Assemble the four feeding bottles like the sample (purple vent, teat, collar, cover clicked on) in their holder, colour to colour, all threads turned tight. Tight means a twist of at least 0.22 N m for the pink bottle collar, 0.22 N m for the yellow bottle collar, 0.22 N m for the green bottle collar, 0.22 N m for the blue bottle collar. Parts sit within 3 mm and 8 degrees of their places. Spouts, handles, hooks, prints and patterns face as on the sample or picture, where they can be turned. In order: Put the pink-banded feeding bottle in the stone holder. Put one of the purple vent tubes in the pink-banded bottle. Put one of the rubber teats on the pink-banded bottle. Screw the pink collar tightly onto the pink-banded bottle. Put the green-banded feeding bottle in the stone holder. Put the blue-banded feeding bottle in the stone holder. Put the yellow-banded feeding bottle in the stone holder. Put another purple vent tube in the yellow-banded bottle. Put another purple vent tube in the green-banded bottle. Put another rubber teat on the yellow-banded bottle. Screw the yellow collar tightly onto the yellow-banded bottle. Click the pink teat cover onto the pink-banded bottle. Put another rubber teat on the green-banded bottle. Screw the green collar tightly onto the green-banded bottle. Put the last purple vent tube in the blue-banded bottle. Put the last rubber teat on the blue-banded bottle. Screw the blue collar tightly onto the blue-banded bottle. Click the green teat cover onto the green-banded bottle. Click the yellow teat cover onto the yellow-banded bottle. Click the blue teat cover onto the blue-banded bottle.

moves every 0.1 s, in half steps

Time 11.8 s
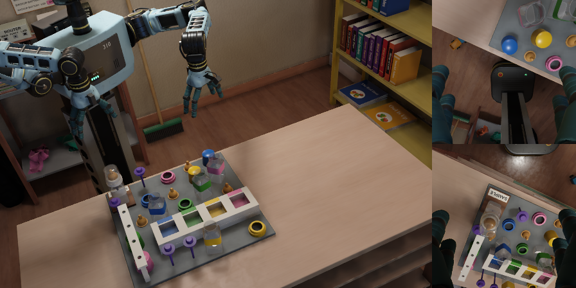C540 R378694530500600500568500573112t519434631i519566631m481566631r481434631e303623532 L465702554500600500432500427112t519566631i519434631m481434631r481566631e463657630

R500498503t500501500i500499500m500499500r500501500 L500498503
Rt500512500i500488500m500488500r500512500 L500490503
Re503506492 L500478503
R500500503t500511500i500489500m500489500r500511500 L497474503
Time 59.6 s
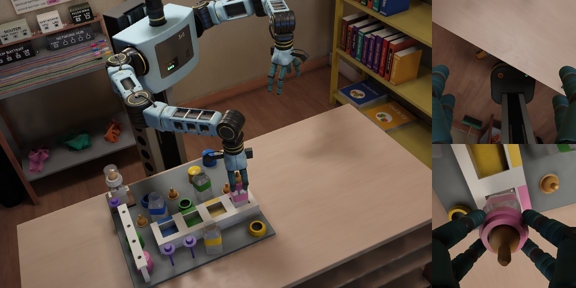C540 R488734490500600501500499600036t519474630i519526631m481526630r481473631e420682526 L536707583500600500439500421112t519566631i519434631m481434631r481566631e526664658

R497500503500658500500
R499500501500660500500e504496502 Le499504496
R499500501500660500500
R499500501500660500500
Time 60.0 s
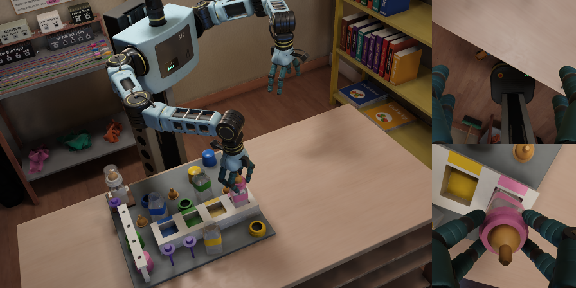C540 R488734490501600500576499565036t519474630i519526631m481526630r481473631e419682525 L536707583500600500439500421112t519566631i519434631m481434631r481566631e526665658

R499500501500656500500
R500500503500634500500
R498500504500604500500t499508498i500486496m500487496r500514496
R498500504500566500500t500503499i500495499m500495499r500505499
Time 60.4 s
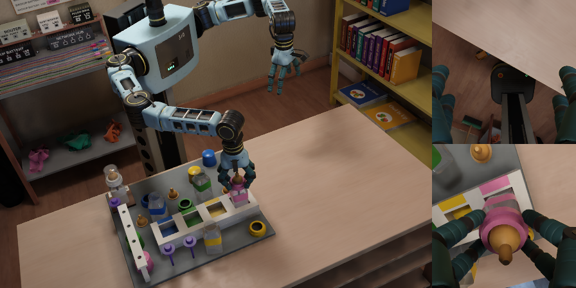C540 R488734490501600500600499495037t519474630i519526631m481526630r481473631e419682525 L536707583500600500439500421112t519566631i519434631m481434631r481566631e526665658

R497498503500528500500t500499500i500501500m500501500r500499500
R499498501500488500500t500497500i500503500m500503500r500497500
R499498501500452500500t500496500i500504500m500504500r500496500
R500498503500414500500
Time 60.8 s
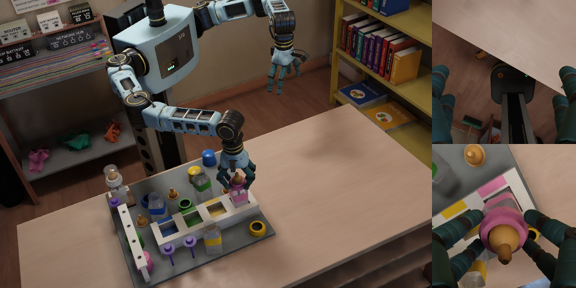C540 R488734490501600500600499491042t519471630i519529631m481529631r481470631e419682525 L536707582500600500439500421112t519566631i519434631m481434631r481566631e526665658

R498498504500382500500
R498498504500364500500i500502500m500502500
R498498504500354500500t500499500i500502500m500502500r500499500
R498498504500352500500t499499500r500499500
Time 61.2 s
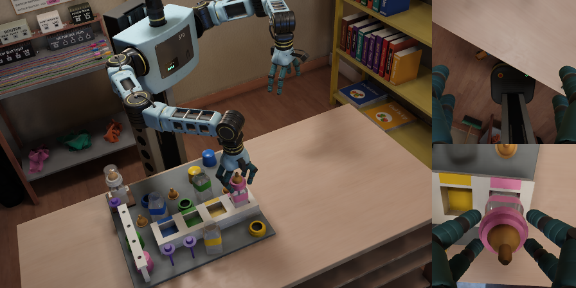C540 R488734490500600501583499555047t519469630i519531631m481531630r481468631e419682525 L536707582500600500439500421112t519566631i519434631m481434631r481566631e526665658

R498498504500350500500t499499501
R499498501499350499500m500501501
R499498501499350499500t500499501
R497498503500350500500
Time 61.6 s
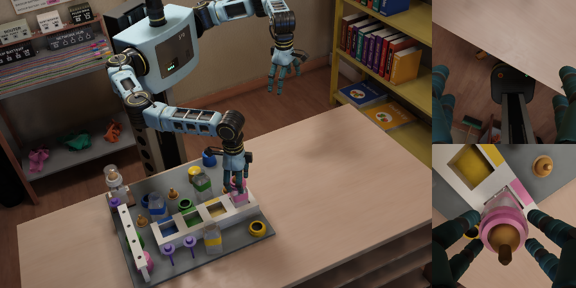C540 R488734490500600501517499599049t518467631i519532631m481533631r481468631e419682526 L536707582500600500439500421112t519566631i519434631m481434631r481566631e526665658

R498498504500350500500
R498500504500350500500
R498500504500350500500
R498498504500350500500
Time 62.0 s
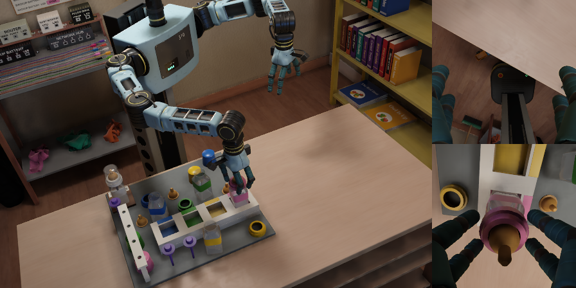C540 R488734490500600501440499580049t519467631i519532631m481533631r481468631e420682526 L536707582500600500439500421112t519566631i519434631m481434631r481566631e526665658

R498498504500350500500
R500498503499350499500
R499498501499350499500
R497498503500350500500
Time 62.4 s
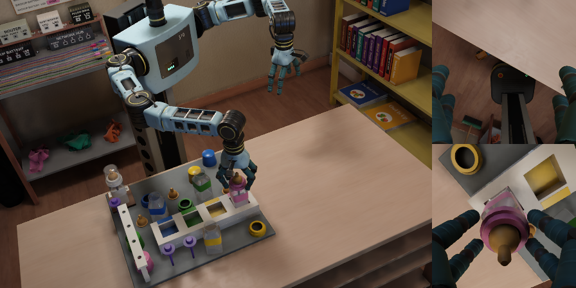C540 R488734490499600500401499511049t519467631i519532631m481533631r481468631e420682526 L536707583500600500439500421112t519566631i519434631m481434631r481566631e526665658

R497498503500350500500
R498498504500350500500
R498498504500352500500
R498498504500370500500
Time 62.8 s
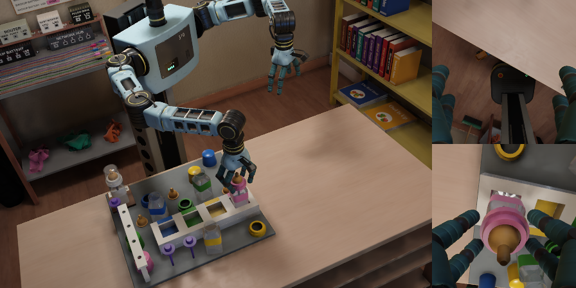C540 R488734490499600500424499436049t519467631i519532631m481533631r481468631e420682526 L536707582500600500439500421112t519566631i519434631m481434631r481566631e526665658

R497498503500394500500t500505500i500495501m500495500r500505501
R499498501500430500500
Rt500505500i500495500m500495500r500505500
R500498503500484500500t500506500i500494500m500494500r500505500
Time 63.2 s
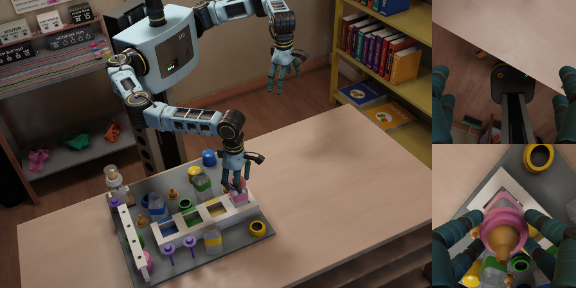C540 R488734490499600499461499408041t519471631i519529632m481529631r481471631e420682526 L536707582500600500439500421112t519566631i519434631m481434631r481566631e526665658

Rt500503500i500499500m500499500r500501500
Rt500505499i500491498m500492498r500509498
Rt500509497i500484495m500484495r500516495
R497500503
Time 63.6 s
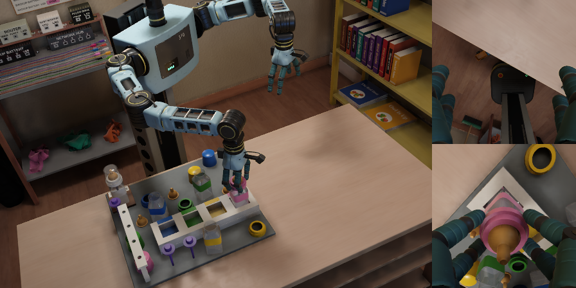C540 R488734490499600499463499407037t519473631i519527631m481527631r481473631e420682526 L536707582500600500439500421112t519566631i519434631m481434631r481566631e526665658

Ri500485496m500485496r500514496
hold
R498498504500504500500
R498498504500540500500
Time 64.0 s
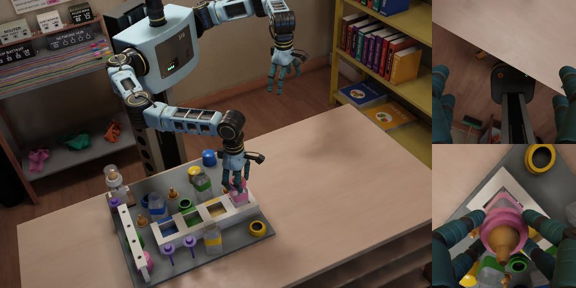C540 R488734490499600500462499408037t519473631i519526631m481527631r481473631e420682526 L536707582500600500439500421112t519566631i519434631m481434631r481566631e526665658

R498500504500586500500
R498500504500622500500t500509498i500485496m500485496r500515496
R498500504499642499500t500510497i500483495m500483495r500517495
R499500501500648500500t500512497i500481494m500481494r500519494e508496503 Le499504496
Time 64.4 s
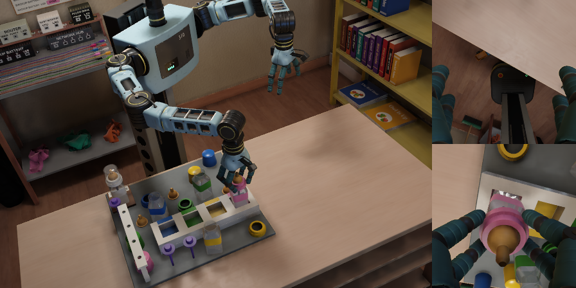C540 R488735490499600500415499448036t519474630i519526631m481527631r481473631e420683526 L536707583500600500439500421112t519566631i519434631m481434631r481566631e526665658

R499500501500650500500i500480494m500480494r500520494
R500500503500638500500
R500500503500626500500
R500500503500614500500
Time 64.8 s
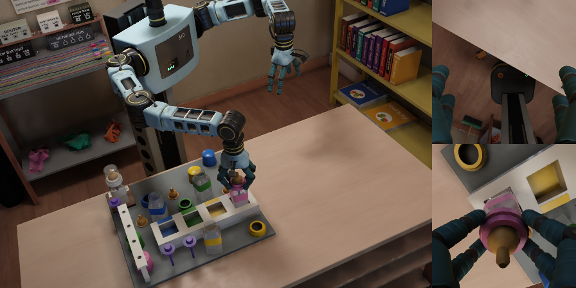C540 R488735490499600501402499519036t519474630i519526631m481527631r481473631e420682526 L536707583500600500439500421112t519566631i519434631m481434631r481566631e526665658

R499500501500608500500
R500500503499606501500
R500500503499606501500
R500500503500606500500
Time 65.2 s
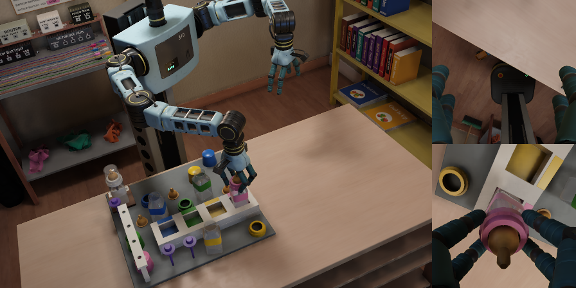C540 R488735490499600501428499570036t519474630i519526631m481527631r481473631e420682526 L536707583500600500439500421112t519566631i519434631m481434631r481566631e526665658

R497500503499604499500
R497500503499604499500
R499500501500604500500
R500500503500606500500
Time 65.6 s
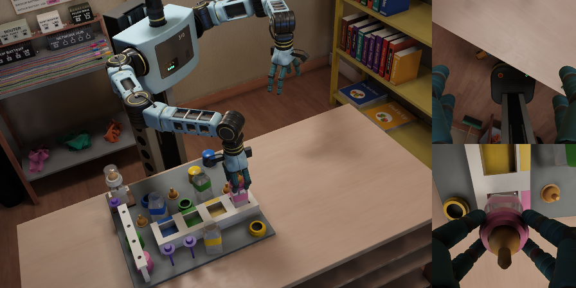C540 R488735490500600501477499597036t519474630i519526631m481527631r481473631e419682526 L536707583500600500439500421112t519566631i519434631m481434631r481566631e526665658

R500500503500606500500
R500500503500606500500
R499500501500604500500
R499500501500606500500
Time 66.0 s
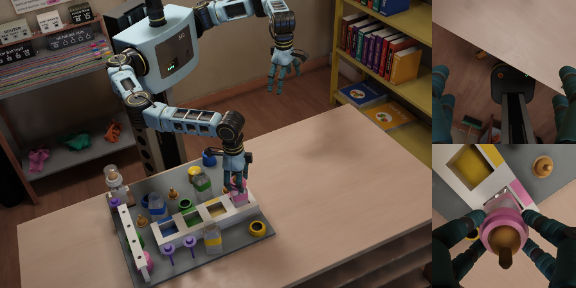C540 R488735490500600501533499594036t519474630i519526631m481527631r481474631e419683526 L536707583500600500439500421112t519566631i519434631m481434631r481566631e526665658

R500498503500490500500
hold
R498498504
hold
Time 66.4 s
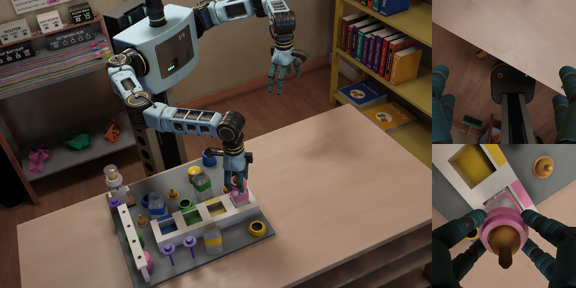C540 R488735490500600501524499597035t520474630i519526631m481526631r481474631e420683526 L536707582500600500439500421112t519566631i519434631m481434631r481566631e526665658

hold
R497498503500516500500
R496498504500532500500
R496498504500532500500
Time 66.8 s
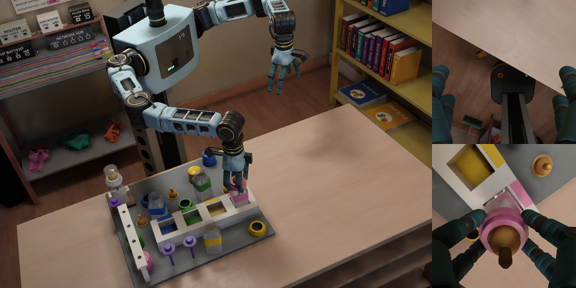C540 R488735490500600501531499595035t520474630i519526631m481526631r481474631e419683525 L536707582500600500439500421112t519566631i519434631m481434631r481566631e526665658

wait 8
Rt499511497i501481494m501481494r501520494
Ri501481494m501481494r501520494
Ri501481494m501481494r501520494
Ri501481494m501481494r501520494
Ri501481494m501481494r501520494
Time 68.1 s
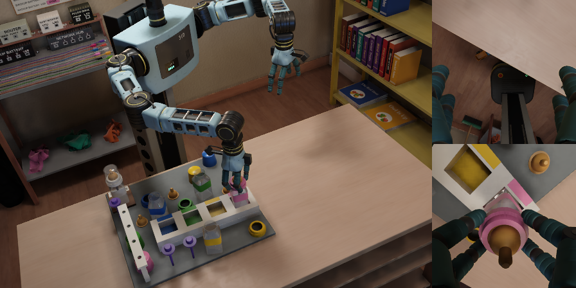C540 R488735490501600501537499593035t519474630i519526631m481526631r481474631e419683525 L536707582500600500439500421112t519566631i519434631m481434631r481566631e526665658

Ri502481494m502481494r502520494
R496498504500502500500i502481494m502481494r502520494
R496498504500510500500i502481494m502481494r502520494
R498498504500518500500i502481494m502481494r502520494
R498498504500518500500i502481494m502481494r502520494
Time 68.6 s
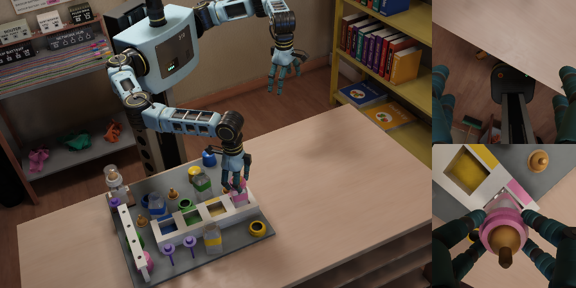C540 R488735490501600501542499591035t519474630i519525631m481526631r481474631e418683525 L536707582500600500439500421112t519566631i519434631m481434631r481566631e526665658

Ri502481494m502481494r502520494
Ri502481494m502480494r502520494
Ri502481494m502480494r502520494
Ri502482494m502480494r502520494
Ri502482494m502480494r502520494
Rt499509498i501486496m501485496r501515496
Rt500503499i500495499m500495499r500505499
R496496504t500499500i500501500m500501500r500499500
R497494503t500497500i500503500m500503500r500497500
R497492503t500495500i500505500m500505500r500495500
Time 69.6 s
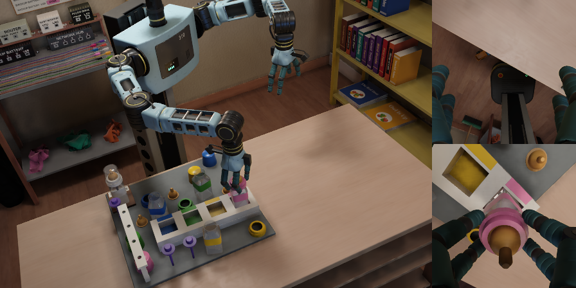C540 R488735490501600501544499590039t519472631i519527631m481529631r481472631e418683525 L536707582500600500439500421112t519566631i519434631m481434631r481566631e526665658

Rt500494500i500508500m500506500r500494500
Ri500508500r500494500
Ri500504500m500503500r500497500
Rm500501500
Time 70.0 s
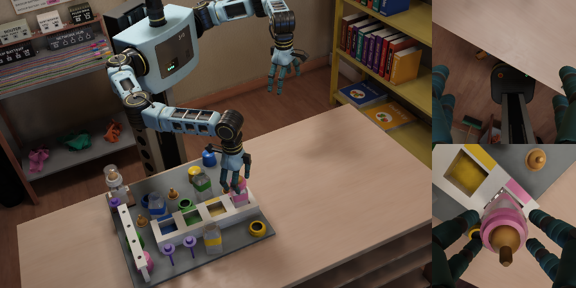C540 R487734490501600501545499589052t519466631i519534631m481534631r481466631e419682525 L536707582500600500439500421112t519566631i519434631m481434631r481566631e526665658

hold
hold
R494472505
R487446512499498501500
R463430528499492501500
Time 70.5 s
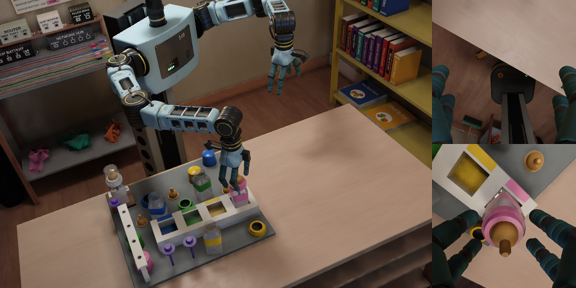C540 R487729491501600501545499589052t519466631i519534631m481534631r481466631e418681525 L536707582500600500439500421112t519566631i519434631m481434631r481566631e526665658

R437436543499488501500t500505500i500495500m500495500r500505500
R410466559500486500500
R394500571500484500500i500495500m500495500
R390530575501484501500t500504500i500495500m500496500r500504500
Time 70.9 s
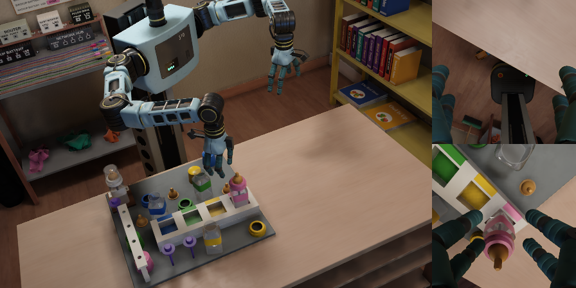C540 R474725499501600499538500593043t519471631i519530631m481530631r481470631e402680521 L536707583500600500439500421112t519566631i519434631m481434631r481566631e526665658

R391546573501484501500i500494499m500494499r500506499
R406548566501486501500i500498500m500498500r500503500
R422542557501490501500t500504500i500493499m500492499r500507499
R448528538t500500501i500500501m500501501r500499501
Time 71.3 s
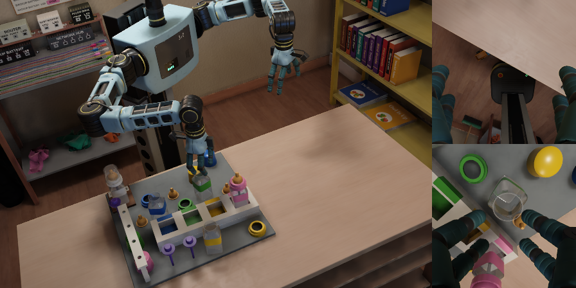C540 R459732509501600499531501595034t519474631i519525631m481524631r481475630e385683521 L536707582500600500439500421112t519566631i519434631m481434631r481566631e526665658

R470514524503496503500m500501500
R488506511
Ri500502500m500502500
hold
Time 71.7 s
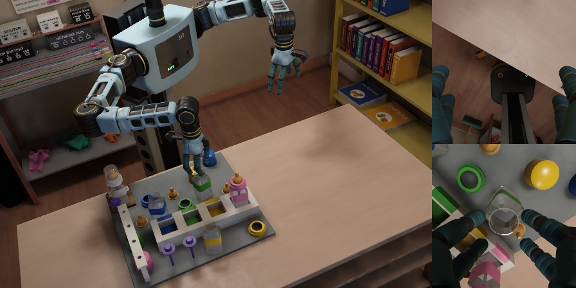C540 R457733510500600500530500595037t519473632i519526631m481526631r481473631e381683521 L536707582500600500439500421112t519566631i519434631m481434631r481566631e526665658

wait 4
R501498501
hold
hold
hold
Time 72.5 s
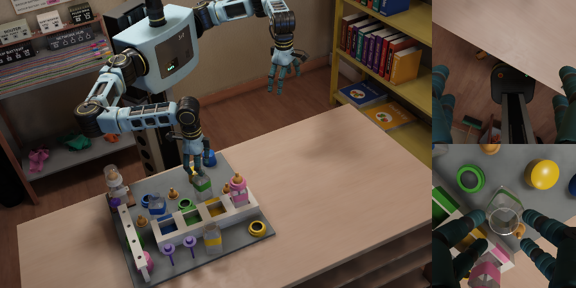C540 R457733510500600500530500595038t519473632i519527631m481527631r481473631e381683521 L536707582500600500439500421112t519566631i519434631m481434631r481566631e526665658

R500518503
R500536503t500506500i500495500m500495500r500506500
R500544503
R498540504t500506500i500495500
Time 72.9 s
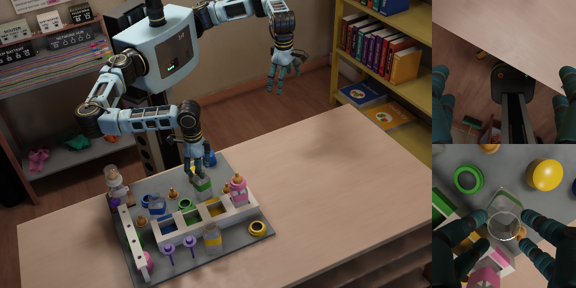C540 R457737510499600500530500595031t519477632i519524631m481524631r481476631e382685521 L536707582500600500439500421112t519566631i519434631m481434631r481566631e526665658

R500524503t500506500i500495500m500495500r500506500
R498512504499500499500t500506500i500495500m500495500r500506500
Rt500506500i500495500r500506500
Rt500501499i500495500m500501500r500503499
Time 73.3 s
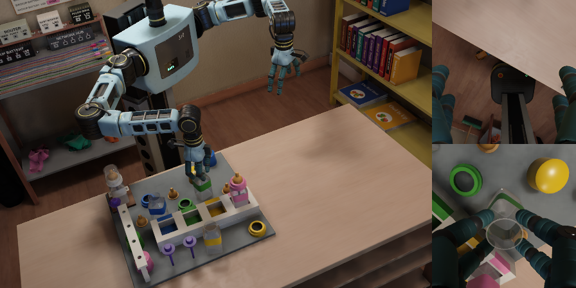C540 R457741510500600500530500595021t519483632i519520631m481520631r481482632e381685521 L536707582500600500439500421112t519566631i519434631m481434631r481566631e526665658

R500500503t500504498i500495498m500495498r500506498
Rt500509496i500488495m500487495r500513495
Rt500514495i500481492m500479492r500519492
Rt500513495i500481492r500520492
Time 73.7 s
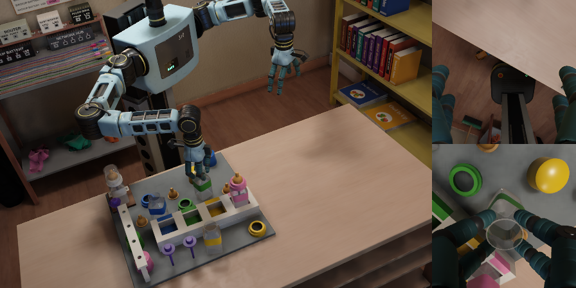C540 R457741510500600500530500595016t519485630i519518630m481518630r481484631e381685521 L536707582500600500439500421112t519566631i519434631m481434631r481566631e526665658

R500494503r500519492
R499476501500502500500
R497454494500504500500
R494430476500512500500e504478499 Le500504497
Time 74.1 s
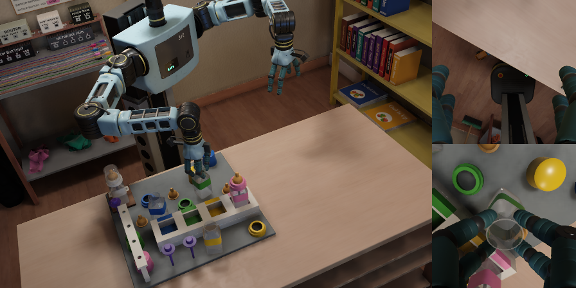C540 R457737510500600500531500595016t519485630i519518630m481518630r481484631e381685521 L536707582500600500439500421112t519566631i519434631m481434631r481566631e526665658

R488418454500518500500e507476499
R483424421500524500500e510476499
R476442395500528500500
R473468377500530500500
